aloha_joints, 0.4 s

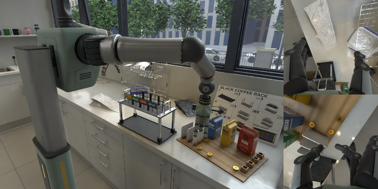R joints 97 65 -123 85 -62 7 -95, 501 -492 153, 1 3 -100, -90 -43 -2, 30, tips 0 -29 145, 23 100 131, 0 19 145, -23 100 131. L joints 120 48 -134 84 -71 22 -70, 576 415 310, 0 0 -100, 98 -20 0, 126, tips 0 76 145, 23 -74 147, 0 -74 147, -23 -74 147. Torso joints 869. Base. Camera -325 -874 661, 66 67 -34, 71 -71 -2
[2.087, 0.835, -2.334, 1.457, -1.246, 0.376, -1.217, 1.00, 0.000, 0.076, 0.145, 0.023, -0.074, 0.147, 0.000, -0.074, 0.147, -0.023, -0.074, 0.147, 1.691, 1.135, -2.150, 1.479, -1.086, 0.121, -1.664, 0.24, 0.000, -0.029, 0.145, 0.023, 0.100, 0.131, 0.000, 0.019, 0.145, -0.023, 0.100, 0.131, 0.869, 0.000, 0.000, 0.000]

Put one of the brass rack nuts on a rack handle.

[2.088, 0.836, -2.334, 1.458, -1.247, 0.377, -1.217, 1.00, 0.000, 0.076, 0.145, 0.023, -0.074, 0.147, 0.000, -0.074, 0.147, -0.023, -0.074, 0.147, 1.511, 1.067, -2.123, 1.375, -0.957, 0.083, -1.441, 0.26, 0.000, -0.028, 0.145, 0.023, 0.103, 0.129, 0.000, 0.023, 0.146, -0.023, 0.103, 0.129, 0.869, 0.000, 0.000, 0.000]
